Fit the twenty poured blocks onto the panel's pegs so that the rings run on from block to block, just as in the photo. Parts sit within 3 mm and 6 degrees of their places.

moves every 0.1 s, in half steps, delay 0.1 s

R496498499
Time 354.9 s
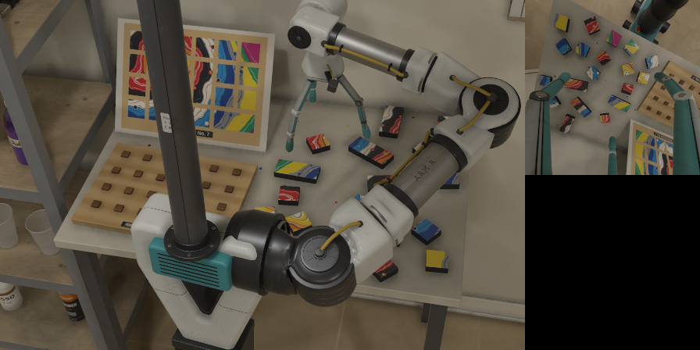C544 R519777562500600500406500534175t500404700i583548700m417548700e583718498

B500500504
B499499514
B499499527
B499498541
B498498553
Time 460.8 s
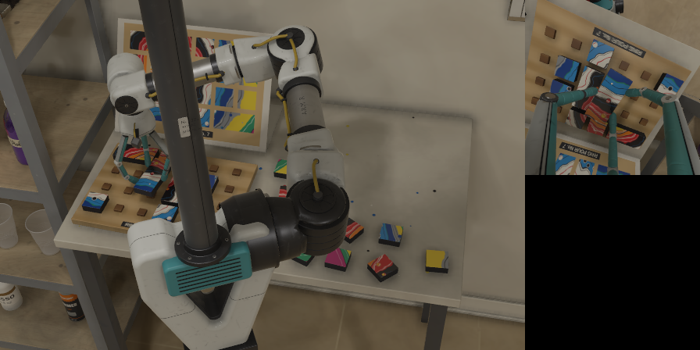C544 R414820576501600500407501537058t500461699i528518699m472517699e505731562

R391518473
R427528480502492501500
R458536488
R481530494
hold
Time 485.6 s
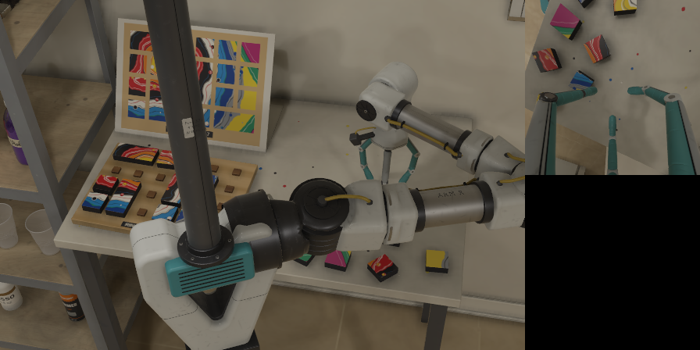C544 R558820557499600500521500598068t500460700i535520699m465520699e606751480

R651498476e501528414
R650496478501496498500e498522428
R651498476e497516440
R651498476e496512448
R651498476501498498500e496510461
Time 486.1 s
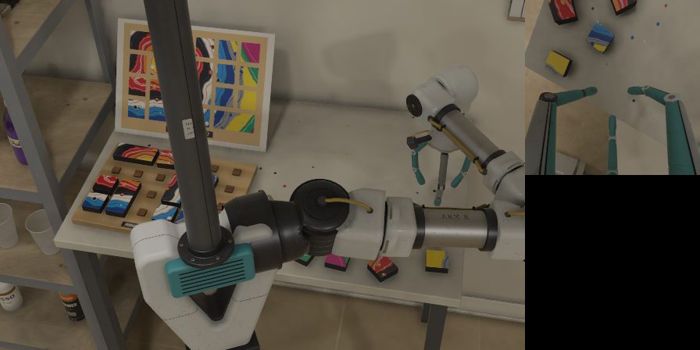C544 R587820553499600500518500598068t500460700i535520699m465520699e606756464

R647500476e497506472
R642508477501498498500e498502480
R622516481e498504487
R592528484
R559528488
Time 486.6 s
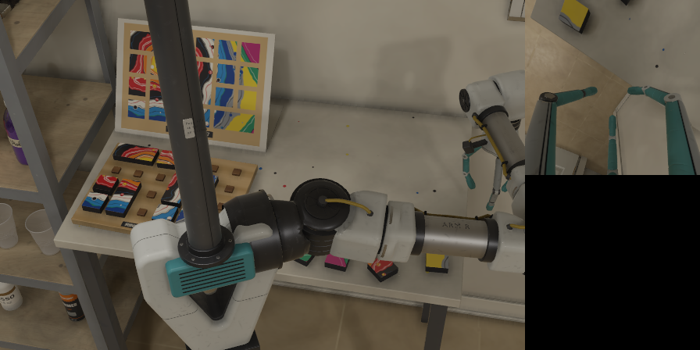C544 R616823549499600500517500599068t500460700i535520699m465520699e605758456

R530520493
hold
hold
hold
hold
hold
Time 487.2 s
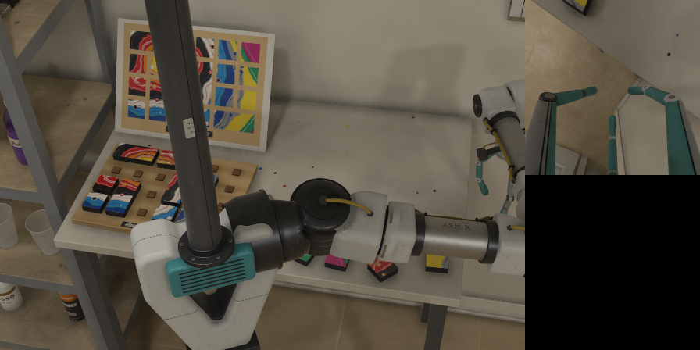C544 R620826548500600501517499599068t500460700i535520699m465520699e605758456

hold
R497496501
R496496501
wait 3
R498496499
hold
hold
B499503500
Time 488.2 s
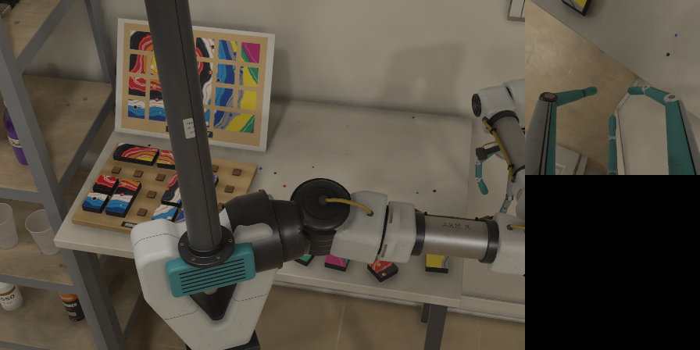C544 R619826548500600501517499599068t500460700i535520699m465520699e605758456

B495512500
B489525500
B483538500
B478548500
B475555500
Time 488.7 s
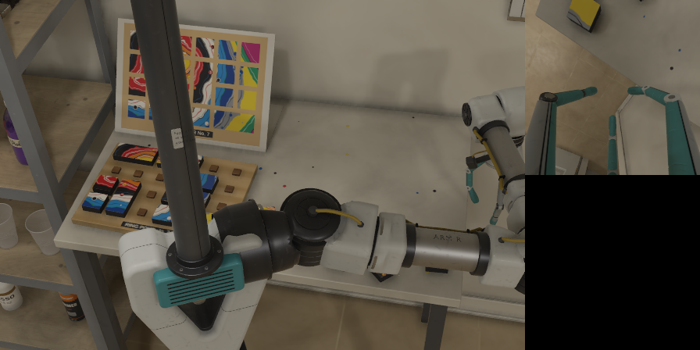C544 R608826539500600500517500599068t500460700i535520699m465520699e593758446

B474557500
B474556500
B476552500
B479545500
B483536500
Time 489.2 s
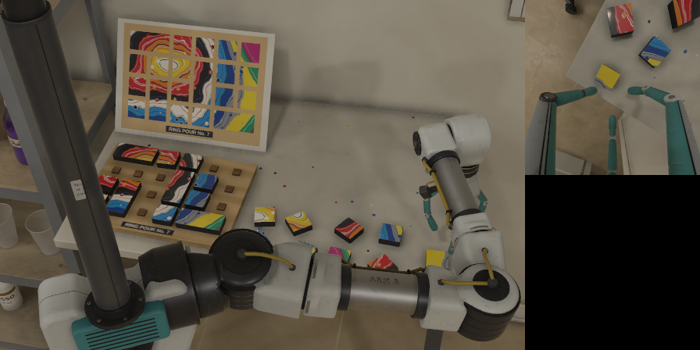C544 R584825520500600501517499599068t500460700i535520699m465520699e573758430

B489524500
B495511500
hold
hold
hold
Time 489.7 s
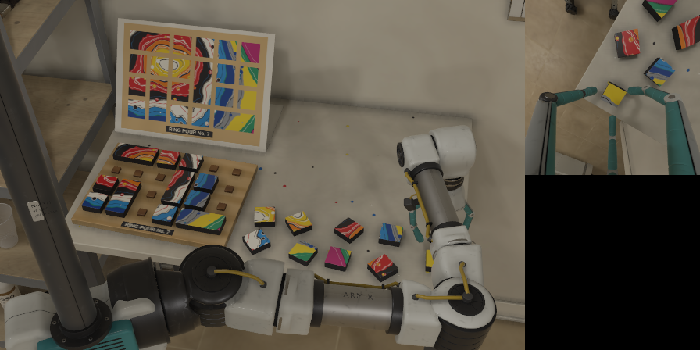C544 R578826515500600501517500599068t500460700i535520699m465520699e564758423

hold
hold
hold
hold
hold
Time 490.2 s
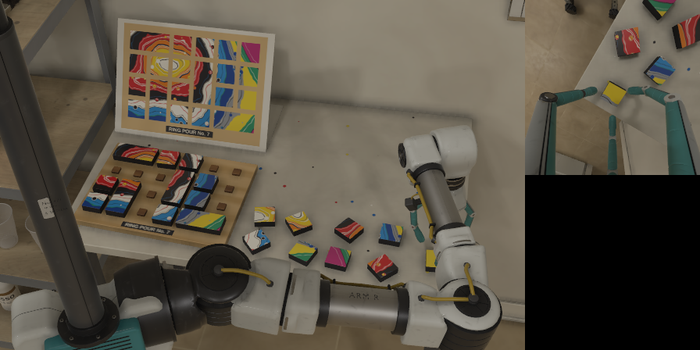C544 R578825515500600501517499599068t500460700i535520699m465520699e564758422

hold
R501516503
R504534508
R504548508
R503548505
R500542500500500500500
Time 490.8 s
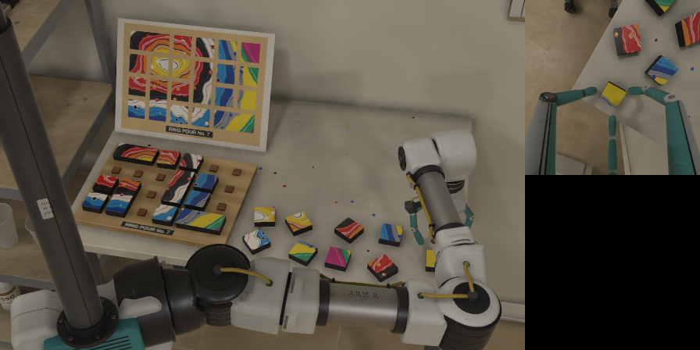C544 R579831516500600500517500599068t500460700i535520699m465520699e564757424

R500534500t500503500i498498500m502499500
R499522497t500508500i493496500m507496500
Rt500502500i499499500m501499500
Rt500505499i493496499m507496499
Rt500503500i498499500m501499500
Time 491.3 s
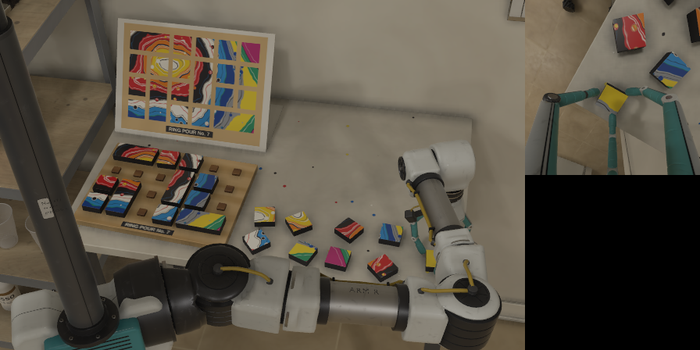C544 R579836516500600500517500599059t500464700i531518699m469518699e564757424

Rt500505500i496498500m504498500
Rt500504500i501501500m499501500
Rt500502500i496498500m503499500
Rt500505499i490495498m509495498
hold
